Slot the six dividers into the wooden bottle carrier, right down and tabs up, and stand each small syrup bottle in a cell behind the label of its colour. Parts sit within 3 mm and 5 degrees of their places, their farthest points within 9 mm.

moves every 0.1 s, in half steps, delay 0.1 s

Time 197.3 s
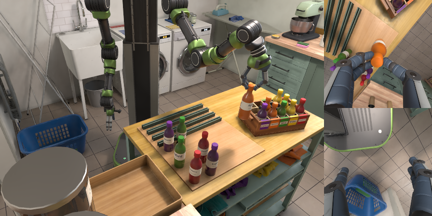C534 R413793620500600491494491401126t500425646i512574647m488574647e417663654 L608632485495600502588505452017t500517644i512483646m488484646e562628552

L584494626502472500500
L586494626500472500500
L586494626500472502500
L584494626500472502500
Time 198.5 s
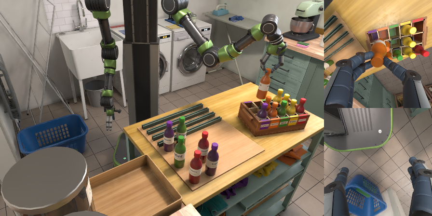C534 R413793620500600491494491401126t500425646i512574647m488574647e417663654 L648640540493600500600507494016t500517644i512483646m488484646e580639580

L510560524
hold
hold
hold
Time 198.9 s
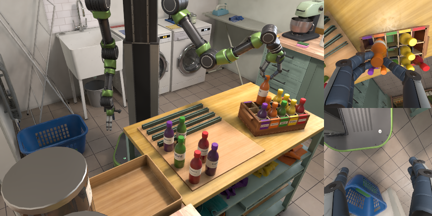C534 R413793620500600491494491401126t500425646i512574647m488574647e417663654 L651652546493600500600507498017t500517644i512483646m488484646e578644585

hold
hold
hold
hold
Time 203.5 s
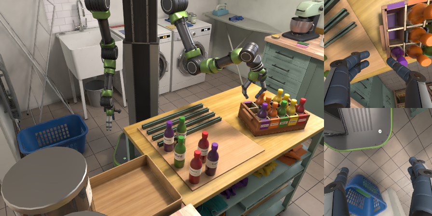C534 R413793620500600491494491401126t500425646i512574647m488574647e417663654 L624667519494599491600505498037t500527645i512474647m488474647e560653581

L386498396486500500500
L384498396486500500500
L384498396486500500500
L384498396486500500500
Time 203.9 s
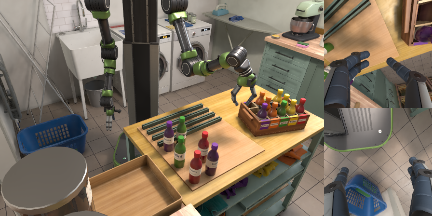C534 R413793620500600491494491401126t500425646i512574647m488574647e417663654 L606667502495599484600505497037t500527645i512474647m488474647e552653576

L386498396488500500500
L386498394488500500500
L386498394488500500500
L386498394486500500500
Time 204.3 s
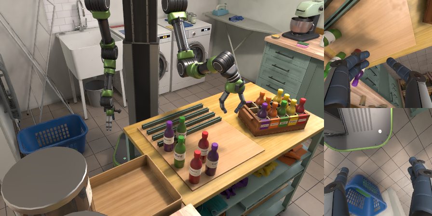C534 R413793620500600491494491401126t500425646i512574647m488574647e417663654 L589667485495597478600504497037t500527645i512474647m488474647e546652570

L386500396486500500500
L386500396486500500500
L388502398486500500500
L400506408488500498500
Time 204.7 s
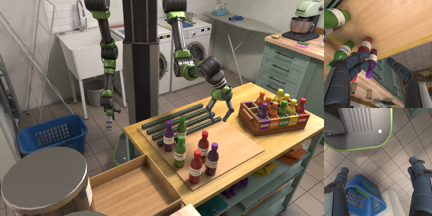C534 R413793620500600491494491401126t500425646i512574647m488574647e417663654 L571667469495596471600504497037t500527645i512474647m488474647e539648563

L416512424490500500500
L444510452
hold
L488500492
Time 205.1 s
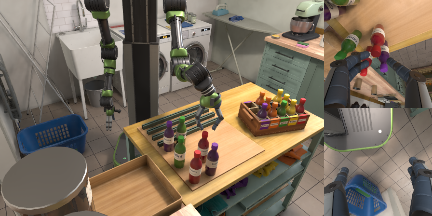C534 R413793620500600491494491401126t500425646i512574647m488574647e417663654 L559669457496594467600504497037t500527645i512474647m488474647e533644557

L498498500498500500500
hold
hold
hold
hold
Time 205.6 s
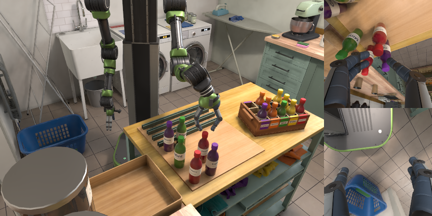C534 R413793620500600491494491401126t500425646i512574647m488574647e417663654 L558669456495594466600504497037t500527645i512474647m488474647e532644557

hold
hold
L500500502
hold
hold
L500498502
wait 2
L500512504
L500526504t500496500i500505500m500504500
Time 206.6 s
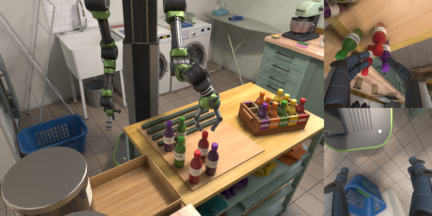C534 R413793620500600491494491401126t500425646i512574647m488574647e417663654 L558669456495594466600504497037t500527645i512474647m488474647e532644557

L500542504t500495500m500505500
L500544504t500495500i500505500m500505500
L500534502t500495500i500505500m500505500
Lt500495500i500505500m500505500
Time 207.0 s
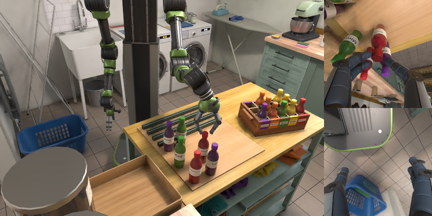C534 R413793620500600491494491401126t500425646i512574647m488574647e417663654 L558675456495594466600504497028t500523645i512478647m488478647e532645558

Lt500495500i500505500m500505500
Lt500495500i500500499m500499500
Lt500496498i500504498m500504498
Lt500487495i500512496m500512496
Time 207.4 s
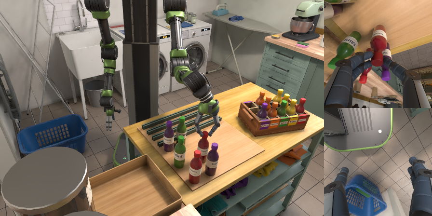C534 R413793620500600491494491401126t500425646i512574647m488574647e417663654 L558677456495594466600504497021t500518646i512481647m488480647e532646559

L500500502t500480490i500520493m500520493
Lt500478489i500520492m500520492
L500494502m500519493
L500468502i500520493
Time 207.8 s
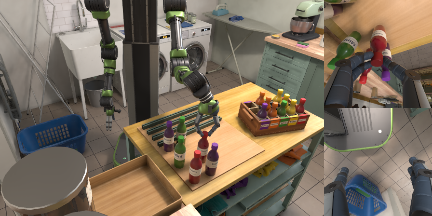C534 R413793620500600491494491401126t500425646i512574647m488574647e417663654 L558677456495594466600504497017t500516644i512482646m488482646e532646559

L500436502
L500392502
L500360504
L502338508
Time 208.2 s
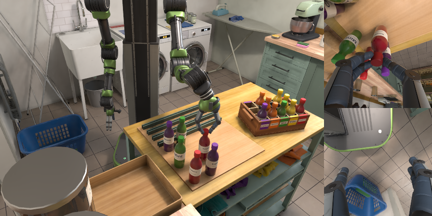C534 R413793620500600491495491401126t500425646i512574647m488574647e417663654 L558671456495594466600504497017t500516644i512482647m488482647e532644557

L506332512
L520336518500498500500
L534346526
L558362540500496500500
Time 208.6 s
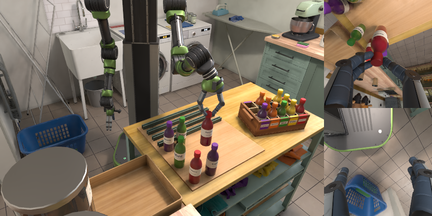C534 R413793620500600491494491401126t500425646i512574647m488574647e417663654 L559647457496594466600504497017t500516644i512482647m488482647e534638550

L578380554500496500500
L600408568500494500500
L614434578500494500500
L622458584502494500500
